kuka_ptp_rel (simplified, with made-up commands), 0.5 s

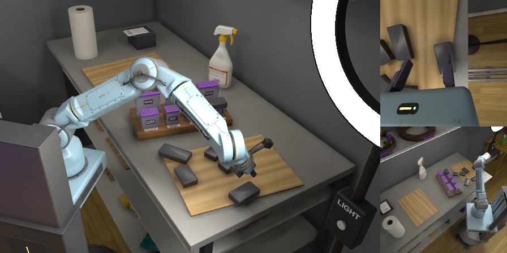R joints 78 50 -39 76 50 76 61, 45 -675 114, 43 -38 -82, -65 -76 1, 67. Torso joints 585. Base. Camera -869 -665 936, 79 17 -59, 23 -97 3

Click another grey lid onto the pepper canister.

PTP_REL {A1 3.72, A2 4.99, A3 2.11, A4 -2.55, A5 2.06, A6 -0.60, A7 -3.70}
